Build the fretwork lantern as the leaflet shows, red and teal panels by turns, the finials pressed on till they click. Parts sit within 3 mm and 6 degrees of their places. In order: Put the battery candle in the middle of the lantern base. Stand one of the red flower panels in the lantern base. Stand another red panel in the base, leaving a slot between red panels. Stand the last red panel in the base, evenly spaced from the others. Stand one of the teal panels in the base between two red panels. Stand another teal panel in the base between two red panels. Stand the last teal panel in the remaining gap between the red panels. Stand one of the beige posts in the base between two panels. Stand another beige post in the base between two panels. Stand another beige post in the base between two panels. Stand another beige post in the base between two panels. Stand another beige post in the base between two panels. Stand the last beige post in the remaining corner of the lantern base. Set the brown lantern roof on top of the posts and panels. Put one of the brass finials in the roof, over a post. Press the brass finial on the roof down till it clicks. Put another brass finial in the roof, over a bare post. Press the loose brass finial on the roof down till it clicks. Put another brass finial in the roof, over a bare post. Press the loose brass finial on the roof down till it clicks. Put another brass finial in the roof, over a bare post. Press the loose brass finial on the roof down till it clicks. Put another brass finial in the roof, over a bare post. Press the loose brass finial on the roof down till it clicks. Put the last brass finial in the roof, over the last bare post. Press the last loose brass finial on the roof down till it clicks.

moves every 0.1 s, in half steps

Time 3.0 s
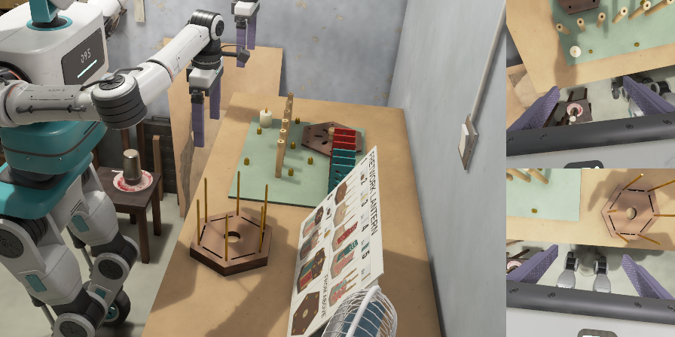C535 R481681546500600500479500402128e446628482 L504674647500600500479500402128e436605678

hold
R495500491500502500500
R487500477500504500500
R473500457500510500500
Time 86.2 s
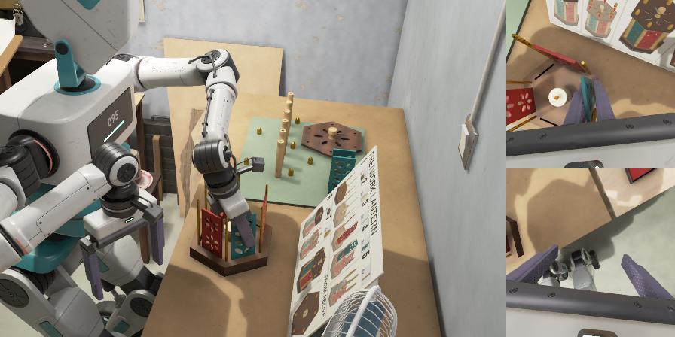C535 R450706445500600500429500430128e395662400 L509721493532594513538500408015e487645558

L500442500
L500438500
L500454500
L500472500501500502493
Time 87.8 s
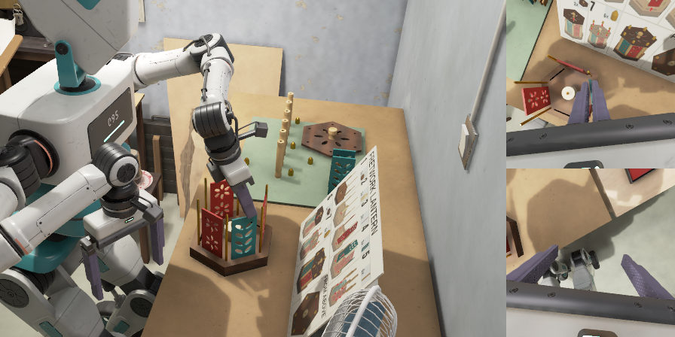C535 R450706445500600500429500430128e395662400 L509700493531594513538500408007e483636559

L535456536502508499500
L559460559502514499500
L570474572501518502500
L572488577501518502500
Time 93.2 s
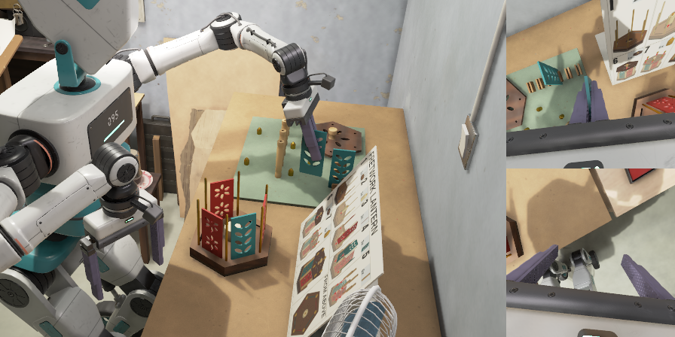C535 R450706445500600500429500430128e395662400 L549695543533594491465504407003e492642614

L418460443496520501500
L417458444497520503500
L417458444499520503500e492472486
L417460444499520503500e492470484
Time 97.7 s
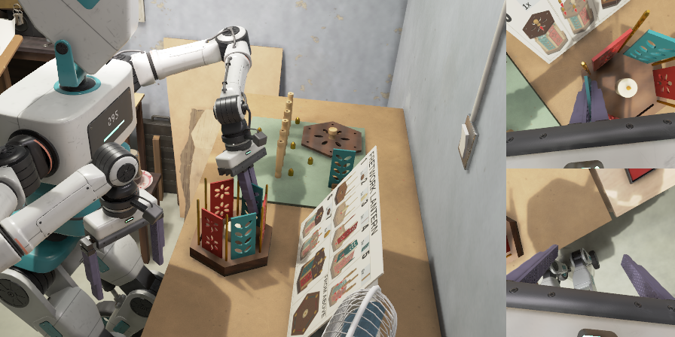C535 R450706445500600500429500430128e395662400 L513723521526594479439500421003e495650610

L500508500
L500510500
hold
L500500500500500500500
hold
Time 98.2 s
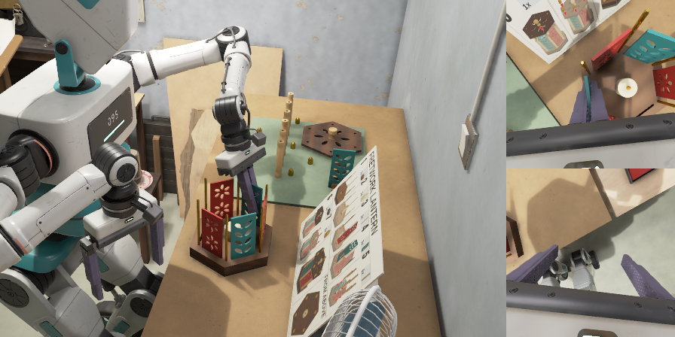C535 R450706445500600500429500430128e395662400 L513723521527594479439500421003e495650610

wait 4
L500502500500500500512
hold
hold
hold
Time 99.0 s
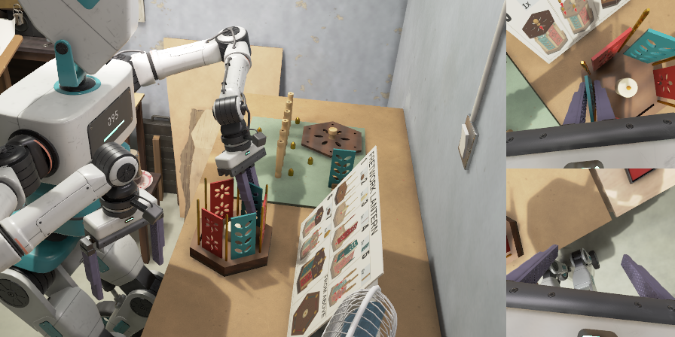C535 R450706445500600500429500430128e395662400 L513723521527594479439500421015e495650610

L502498499
L500484500
L500468500
L500450500
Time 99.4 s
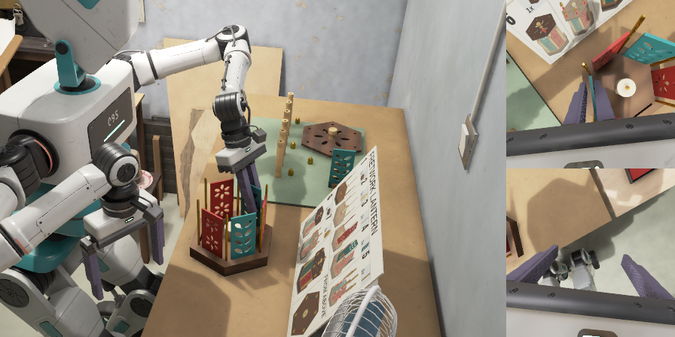C535 R450706445500600500429500430128e395662400 L513720521527594479439500421015e495649610

L500438500
L500446500
L500466500500500500493
L499480498
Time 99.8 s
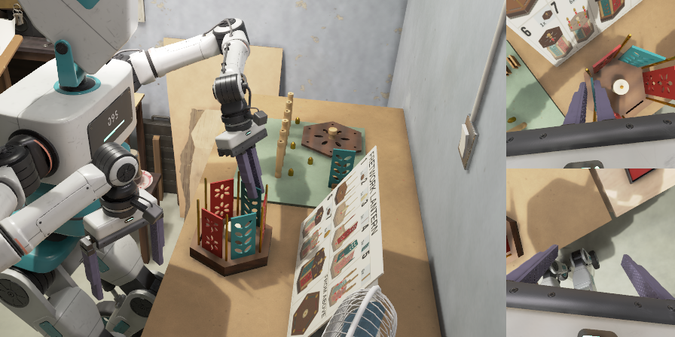C535 R450706445500600500429500430128e395662400 L513709521527594479439500421015e494644610

L500488500
L500490500
L502492499
L502492499
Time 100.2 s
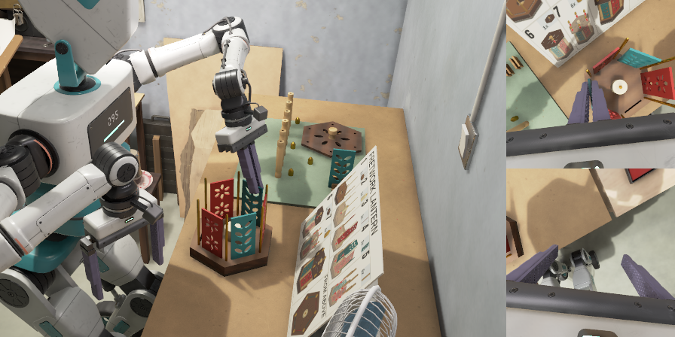C535 R450706445500600500429500430128e395662400 L513706521527594479439500421007e493643610

L500492500
L498490501
L500488500
L500488500e496486495
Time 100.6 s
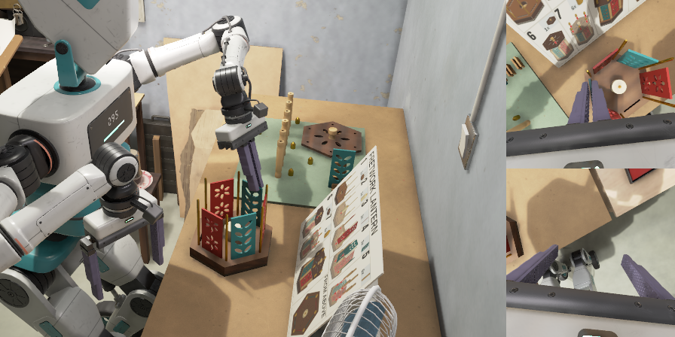C535 R450706445500600500429500430128e395662400 L513704521527594479439500421007e493643610

L500486500
L500478500
L503470503500498500508
L527466520502494499500
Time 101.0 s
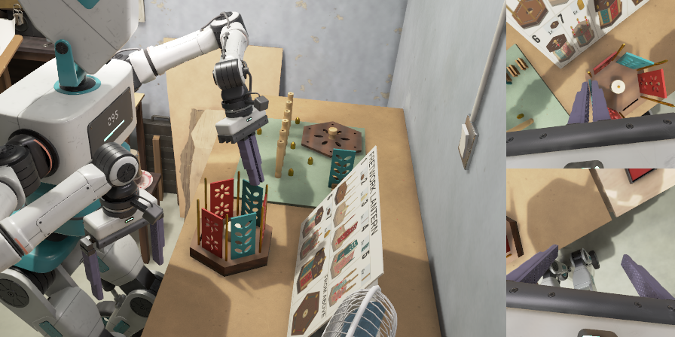C535 R450706445500600500429500430128e395662400 L513700521527594479439500421007e492640610

L554466539502488499500
L572478554502482499500
L581492561502480499500
L584500564502480499500
